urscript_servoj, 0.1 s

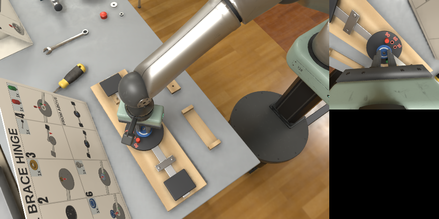R joints 17 54 11 70 -11 58 -51, 677 -124 59, 0 0 -100, 72 -69 0, 17. Torso joints 518. Camera 790 146 791, -24 -35 -90, -83 56 1
servoj([0.3013, 0.9364, 0.1961, 1.2174, -0.1868, 1.0078, -0.8869])
rq_move(216)
set_torso([0.518])

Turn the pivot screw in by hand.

servoj([0.3571, 0.9477, 0.2999, 1.2179, -0.2875, 1.0201, -1.3036])
